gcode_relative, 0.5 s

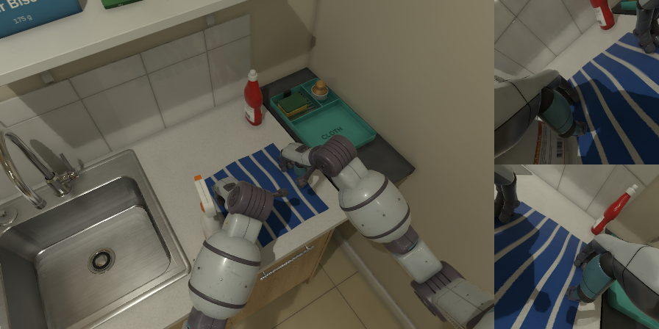R 647 -341 22, 0 0 -100, 100 -8 0, 54, tips 22 21 153, 30 96 155, 6 95 154. L 666 -115 25, 1 9 -100, -100 8 0, 55, tips 22 -20 153, 30 -95 155, 6 -96 154. Base. Camera 250 103 934, 47 -32 -82, -59 -81 -3

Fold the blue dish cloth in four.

T1 G91 G1 X-0.5 Y0.1 Z-5.5
T2 G91 G1 X0.2 Y0.0 Z-5.1 A0.0 B0.0 C0.0 S55.0
